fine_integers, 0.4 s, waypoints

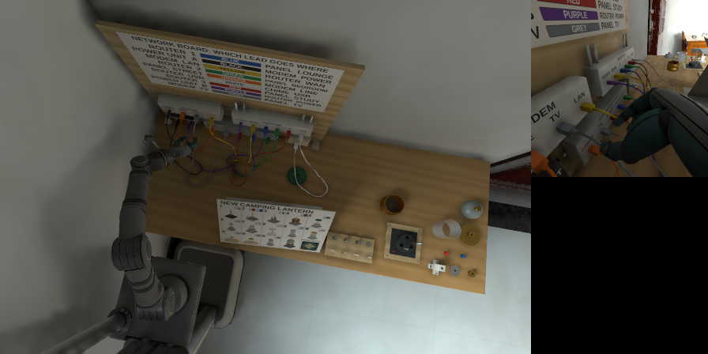R 633 39 230, 76 3 -65, 5 -100 0, 15, tips 13 20 104, 13 59 105, 5 37 62. Base. Camera 324 -296 1356, 19 2 -98, 18 -98 1
63345,3934,22967,-28353,-701,-13128,1463,1299,2039,10410,1278,5867,10495,539,3657,6210,0,0,0

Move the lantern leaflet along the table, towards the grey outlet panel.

62290,4001,23477,-28404,-653,-13052,1480,1281,2125,10410,1271,5855,10495,534,3670,6193,-4,-1,0
